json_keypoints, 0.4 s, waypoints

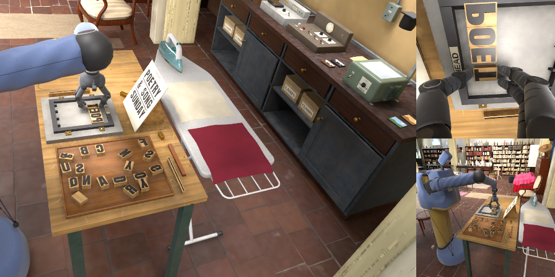R 668 178 912, -2 1 -100, -100 9 2, 55, tips 0 -40 176, 15 37 178, -15 38 178. Base. Camera 506 -1172 1917, 40 65 -64, 91 -38 18
{"arm": {"points": [670.3, 175.8, 1032.3, 705.5, 174.3, 911.6, 630.8, 180.9, 913.0], "thumb": [0.0, -39.7, 176.1], "index": [15.2, 37.2, 178.2], "middle": [-15.2, 38.5, 178.0]}, "base": [0.0, 0.0, 0.000]}

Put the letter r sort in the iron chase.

{"arm": {"points": [670.3, 175.2, 1043.2, 706.2, 173.6, 922.5, 630.1, 180.3, 924.0], "thumb": [0.0, -40.1, 176.1], "index": [15.2, 39.4, 178.2], "middle": [-15.2, 39.0, 178.0]}, "base": [-0.2, 0.4, 0.000]}
